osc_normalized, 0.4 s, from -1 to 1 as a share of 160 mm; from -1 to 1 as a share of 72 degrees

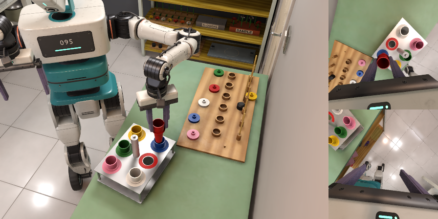R 341 -151 316, 0 0 -100, 0 -100 0, 128. L 506 286 216, -1 1 -100, 10 -100 -1, 43. Base. Camera 1232 155 1055, -68 14 -72, 21 98 -1

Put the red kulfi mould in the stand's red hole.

[0.000, 0.000, 0.000, 0.000, 0.000, 0.000, -1.00, 0.250, -0.276, -0.208, 0.000, 0.000, 0.000, 0.38, 0.000, 0.000, 0.000]
